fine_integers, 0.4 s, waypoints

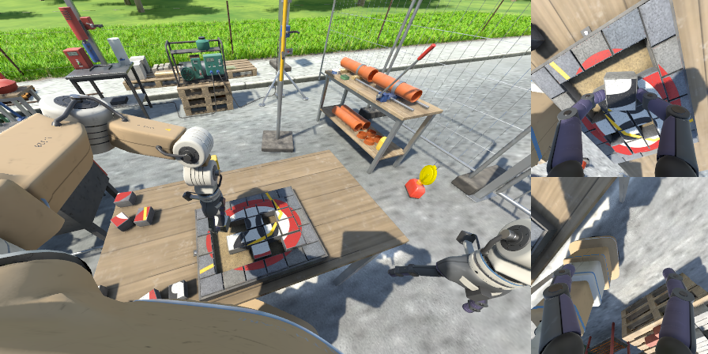R 308 -297 1006, 0 0 -100, -14 -99 0, 126, tips 0 -74 146, 0 74 147. L 324 281 934, 0 0 -100, 97 22 -1, 40, tips 0 31 146, 0 -26 146. Base. Camera 92 28 1484, 64 24 -73, 35 -94 0
30763,-29704,100595,-31338,2200,0,12610,0,-7447,14608,0,7379,14667,32406,28135,93356,-19552,-24566,81,4011,0,3103,14569,0,-2568,14636,0,0,0

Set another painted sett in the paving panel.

30760,-29792,100600,-31326,2204,5,12610,0,-7436,14613,0,7360,14675,42167,15208,92531,-14529,-27903,45,2511,0,1489,14160,0,-216,13833,-3,-1,2
